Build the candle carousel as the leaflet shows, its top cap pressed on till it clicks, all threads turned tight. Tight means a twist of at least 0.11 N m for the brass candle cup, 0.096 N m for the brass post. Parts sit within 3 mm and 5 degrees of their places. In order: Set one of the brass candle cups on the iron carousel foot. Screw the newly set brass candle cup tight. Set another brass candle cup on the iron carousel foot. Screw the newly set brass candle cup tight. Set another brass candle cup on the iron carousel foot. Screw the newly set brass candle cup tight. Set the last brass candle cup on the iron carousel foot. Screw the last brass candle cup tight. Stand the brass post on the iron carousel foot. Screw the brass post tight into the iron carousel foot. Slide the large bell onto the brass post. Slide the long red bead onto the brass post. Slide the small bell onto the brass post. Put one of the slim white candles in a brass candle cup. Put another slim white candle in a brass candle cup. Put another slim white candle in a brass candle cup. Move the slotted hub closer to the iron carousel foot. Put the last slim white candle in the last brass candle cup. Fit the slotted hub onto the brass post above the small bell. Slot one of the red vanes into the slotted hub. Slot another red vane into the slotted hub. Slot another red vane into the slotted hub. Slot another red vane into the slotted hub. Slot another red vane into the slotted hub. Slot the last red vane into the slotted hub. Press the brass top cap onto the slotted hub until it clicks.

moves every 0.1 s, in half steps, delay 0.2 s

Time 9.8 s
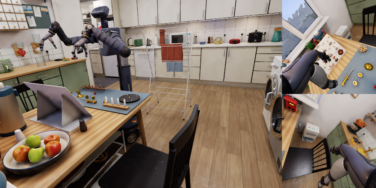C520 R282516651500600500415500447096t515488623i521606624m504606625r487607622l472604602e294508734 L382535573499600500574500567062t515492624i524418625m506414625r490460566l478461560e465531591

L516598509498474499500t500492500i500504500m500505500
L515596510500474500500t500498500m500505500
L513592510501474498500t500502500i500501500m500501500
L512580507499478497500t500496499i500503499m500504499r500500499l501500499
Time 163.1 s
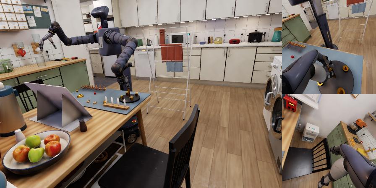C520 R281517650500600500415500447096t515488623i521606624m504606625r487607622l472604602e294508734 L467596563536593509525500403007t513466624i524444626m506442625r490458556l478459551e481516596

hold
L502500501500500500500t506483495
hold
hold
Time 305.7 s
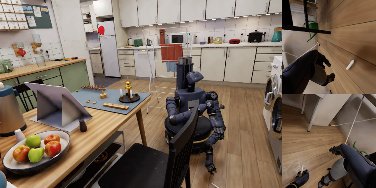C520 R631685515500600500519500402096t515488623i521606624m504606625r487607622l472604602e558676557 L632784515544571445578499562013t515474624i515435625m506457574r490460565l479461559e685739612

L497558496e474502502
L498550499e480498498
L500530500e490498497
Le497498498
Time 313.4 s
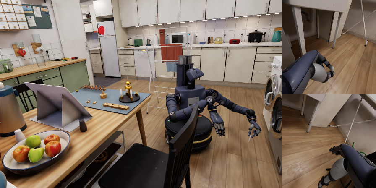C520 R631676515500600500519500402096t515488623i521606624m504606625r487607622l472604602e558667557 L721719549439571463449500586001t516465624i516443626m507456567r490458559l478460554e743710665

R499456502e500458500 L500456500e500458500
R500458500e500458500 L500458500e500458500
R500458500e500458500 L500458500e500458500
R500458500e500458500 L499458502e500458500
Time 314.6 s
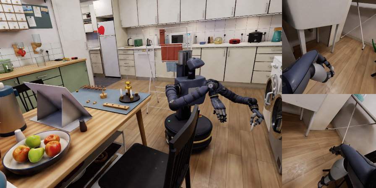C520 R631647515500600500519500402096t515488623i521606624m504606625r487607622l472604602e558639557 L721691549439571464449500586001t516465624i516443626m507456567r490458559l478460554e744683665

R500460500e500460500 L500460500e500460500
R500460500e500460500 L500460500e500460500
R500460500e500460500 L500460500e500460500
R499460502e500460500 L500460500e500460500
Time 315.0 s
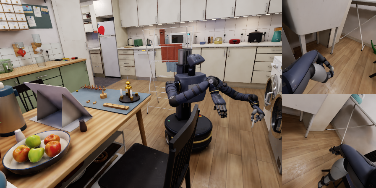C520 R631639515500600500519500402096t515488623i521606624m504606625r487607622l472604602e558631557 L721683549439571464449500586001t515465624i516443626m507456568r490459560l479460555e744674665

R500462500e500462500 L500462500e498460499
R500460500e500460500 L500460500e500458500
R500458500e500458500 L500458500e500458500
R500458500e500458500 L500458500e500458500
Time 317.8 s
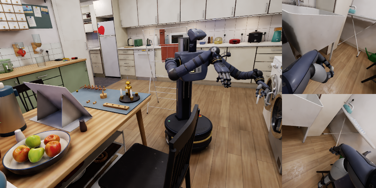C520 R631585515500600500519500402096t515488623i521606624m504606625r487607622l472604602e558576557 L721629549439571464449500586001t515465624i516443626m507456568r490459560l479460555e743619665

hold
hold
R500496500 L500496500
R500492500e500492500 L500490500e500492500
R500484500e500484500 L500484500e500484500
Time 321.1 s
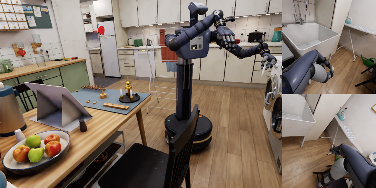C520 R631529515500600500519500402096t515488623i521606624m504606625r487607622l472604602e558521557 L721573549439571464449500586001t515465624i516443626m507456568r490459560l479460555e744564665

R500458500e500458500 L500458500e501458498
R498458499e500460500 L500458500e500460500
R500460500e500460500 L500460500e498460499
R500460500e500458500 L500460500e498458499
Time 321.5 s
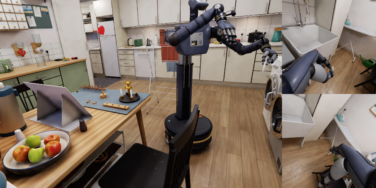C520 R631520515500600500519500402096t515488623i521606624m504606625r487607622l472604602e558512557 L721564549439571464449500586001t515465624i516443626m507456568r490459560l479460555e744555665

R500458500e500458500 L500458500e500456500
R499458502e500458500 L499458502e500458500
R499458502e500458500 L500458500e500460500
R498456499e500458500 L500456500e501458498
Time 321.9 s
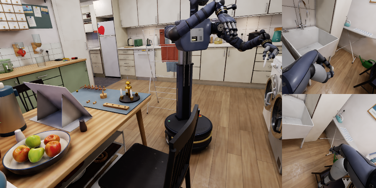C520 R631511515500600500519500402096t515488623i521606624m504606625r487607622l472604602e558503557 L721555549439571464449500586001t515465624i516443626m507456568r490459560l479460555e744546665

R498458499e500458500 L500458500e500458500
R500458500e500458500 L497456501e500458500
R500460500e500458500 L500458500e500458500
R500456500e500458500 L500456500e500458500
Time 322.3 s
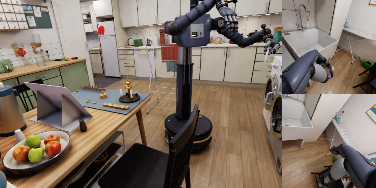C520 R631502515500600500519500402096t515488623i521606624m504606625r487607622l472604602e558494557 L721546549439571464449500586001t515465624i516443626m507456568r490459560l479460555e744537665

R500456500e500458500 L500458500e500458500
R499458502e500458500 L500460500e500458500
R499464502e498462499 L500464500e499460502
R500470500e497466501 L499468502e496462503
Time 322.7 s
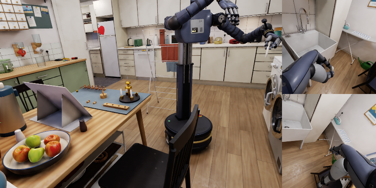C520 R631493515500600500519500402096t515488623i521606624m504606625r487607622l472604602e558485557 L721537549439571463449500586001t515465624i516443626m507456568r490459560l479460555e744528665

R500476500e497472501 L499474502e496470503
R500482500e498480499 L500482500e498480499
R500488500 L498490499e501490498
Le501496498
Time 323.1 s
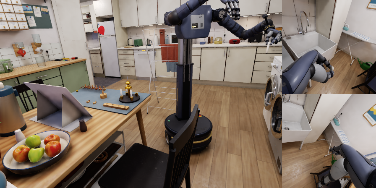C520 R631486515500600500519500402096t515488623i521606624m504606625r487607622l472604602e558478557 L721530549439571463449500586001t515465624i516443626m507456568r490459560l479460555e743520665

hold
hold
hold
B500500499
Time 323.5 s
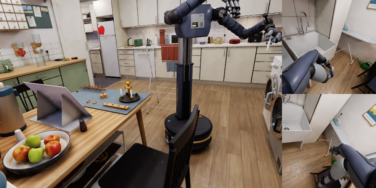C520 R631485515500600500519500402096t515488623i521606624m504606625r487607622l472604602e558476557 L721529549439571464449500586001t515465624i516443626m507456568r490459560l479460555e743519665

B500500495
B500500489
L500498500 B500500482
B500500477
R496500500 B500500472
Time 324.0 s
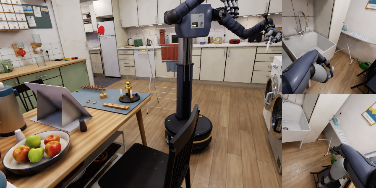C520 R628485515500600500517500401096t515488623i521606624m504606625r487607622l472604602e556476558 L719529547439571465450500587001t515465624i516443626m507456568r490459560l479460555e743519663

L498500499 B500500466
L498500499 B500500461
B500500456
R497500501 B500500452
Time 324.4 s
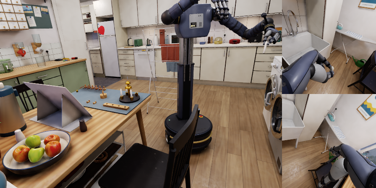C520 R612485514500600500507500400096t515488623i521606624m504606625r487607622l472604602e544476565 L706529537435571471460500592001t515465624i516443626m507456568r490459560l479460555e742519649

L497498501 B500500447
B500500443
R497498501 L497498501 B500500438
B500500434
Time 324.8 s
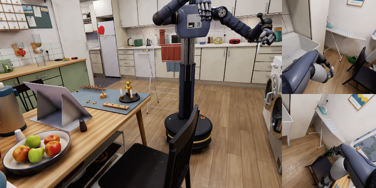C520 R592485516500600500494500400096t515488623i521606624m504606625r487607622l472604602e533476574 L688529526432571480472500596001t515465624i516443626m507456568r490459560l479460555e739519636

B500500431
L498500499 B500500428
B500500424
B500500421
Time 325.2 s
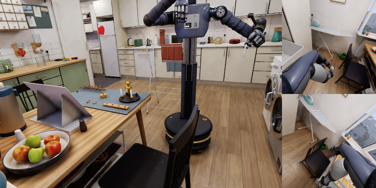C520 R562485524500600500474500403096t515488623i521606624m504606625r487607622l472604602e517476592 L658529515429571494492500600001t515465624i516443626m507456568r490459560l479460555e731519613

R497500501 L499498502 B500500419
B500500417
L499498502500502500500 B500500415
B500500414
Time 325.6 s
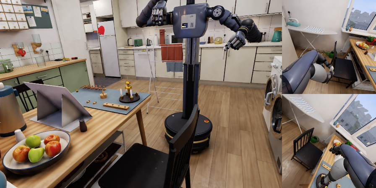C520 R530485541500600500452500412096t515488623i521606624m504606625r487607622l472604602e503476617 L622529510430571511515500599001t515465624i516443626m507456568r490459560l479460555e715519588

B500500413
B500500412
R501498503 Lt502494499i501507498 B500500411
B500500411
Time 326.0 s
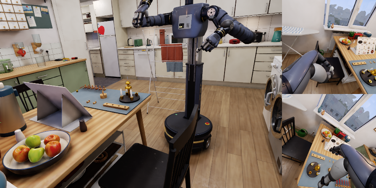C520 R501485567500600500432500427096t515488623i521606624m504606625r487607622l472604602e494476647 L582529514435571529540500591001t515465624i516443626m507456568r490459560l479460555e692519565

B500500412
B500500413
B500500414
B500500416
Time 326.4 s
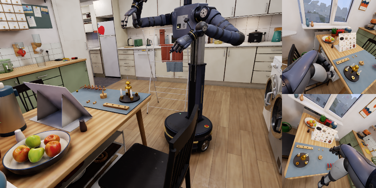C520 R479485601500600500415500447096t515488623i521606624m504606625r487607622l472604602e493476680 L543529528445571544563500578001t516466625i516443626m507456568r490459560l479460555e663519549

B500500418
B500500420
B500500422
Lt499494498 B500500425
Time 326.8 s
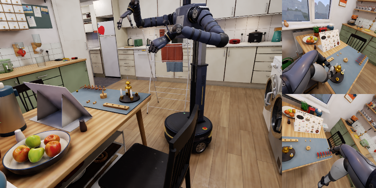C520 R467485637500600500405500470096t515488623i521606624m504606625r487607622l472604602e500476710 L512529551458571557580500560001t517466625i516443626m507456568r490459560l479460555e633519541

B500500428
R501500498 B500500432
L503500499 B500500436
B500500440
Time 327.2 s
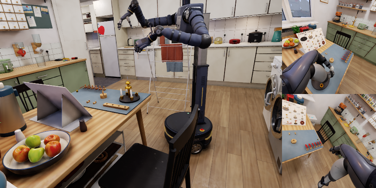C520 R465485670500600500400500491096t515488623i521606624m504606625r487607622l472604602e513476735 L489529577471571565591500541001t516466624i516443626m507456568r490459560l479460555e605519541

B500500444
B500500448
B500500453
R501500498 L501498498 B500500458
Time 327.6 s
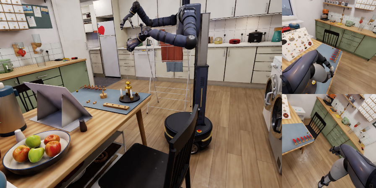C520 R467485697500600500400500509096t515488623i521606624m504606625r487607622l472604602e527476753 L475529600483571569597500525001t515466624i516443626m507456568r490459560l479460555e582519545

L501498498500498500500 B500500464
L501500498 B500500469
B500500474
R501498498 L501500498 B500500479
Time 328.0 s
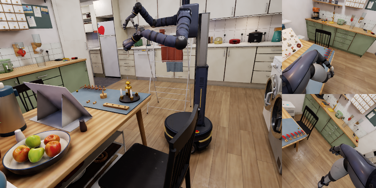C520 R472485714500600500402500521096t515488623i521606624m504606625r487607622l472604602e538476764 L468529618490571570599500514001t515466624i516443626m507456568r490459560l479460555e567519551

B500500485
R499500497 L502500497 B500500491
R499500497
L499500497 B503500500
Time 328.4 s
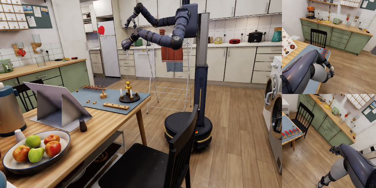C520 R475485722500600500404500526096t515488623i521606624m504606625r487607622l472604602e545476769 L466529626494571570600500508001t515466624i516443626m507456568r490459560l479460555e560519554

B508500500
B513500500
B519500500
B525500501
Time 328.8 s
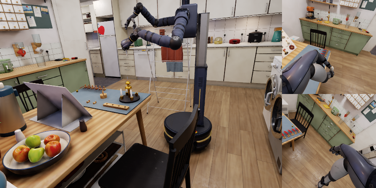C520 R474485723500600500404500527096t515488623i521606624m504606625r487607622l472604602e544476769 L464529626494571571600500508001t515466624i516443626m507456568r490459560l479460555e558519555

B530500500
B535500500
B540500500
L499500502 B545500500
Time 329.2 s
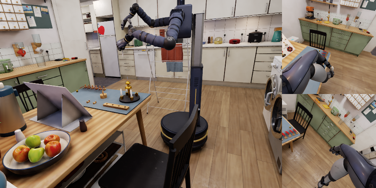C520 R463485726500600500404500527096t515488623i521606624m504606625r487607622l472604602e534476772 L453529630495571571600500508001t515466624i516443626m507456568r490459560l479460555e549519557

B549500500
B553500500
B557500500
B560500500
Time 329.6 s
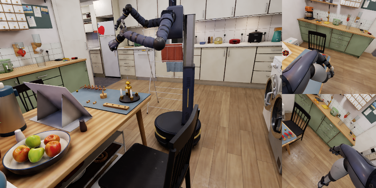C520 R444485731500600500404500527096t515488623i521606624m504606625r487607622l472604602e517476777 L434529635494571571600500508001t515466624i516443626m507456568r490459560l479460555e531519563

B564500500
B567500500
B569500499
B570500499
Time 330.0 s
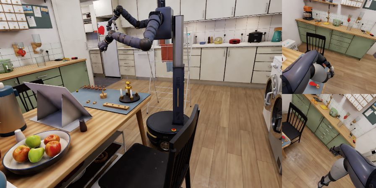C520 R419485738500600500404500527096t515488623i521606624m504606625r487607622l472604602e492476784 L409529642494571571600500508001t515466624i516443626m507456568r490459560l479460555e506519570

B572500500
B574500500
B575500500
B575500500
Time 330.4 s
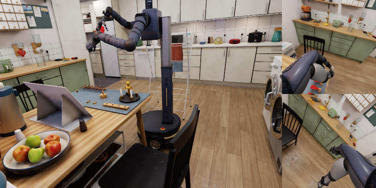C520 R389485747500600500404500527096t515488623i521606624m504606625r487607622l472604602e463476792 L380529651495571571600500508001t515466624i516443626m507456568r490459560l479460555e477519578

B574500500
B573500499
B573500499
B572500500
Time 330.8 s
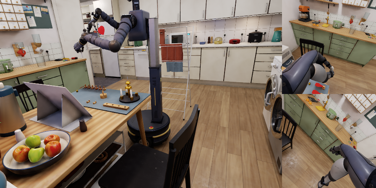C520 R358485756500600500404500527096t515488623i521606624m504606625r487607622l472604602e433476801 L349529660495571571600500508001t515466624i516443626m507456568r490459560l479460555e447519587

B569500500
B567500500
B565500500
B562500500
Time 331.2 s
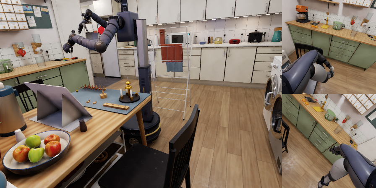C520 R329485764500600500404500527096t515488623i521606624m504606625r487607622l472604602e404476809 L320529668495571571600500507001t515466624i516443626m507456568r490459560l479460555e417519595

B557500500
B554500500
B550500500
B546500500
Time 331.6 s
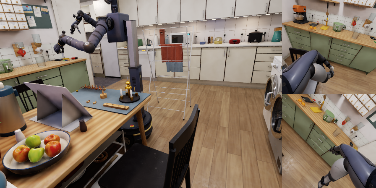C520 R305485771500600500404500527096t515488623i521606624m504606625r487607622l472604602e378476817 L295529675495571571600500507001t515466624i516443626m507456568r490459560l479460555e392519602

B541500500
B536500499
B531500499
B526500500
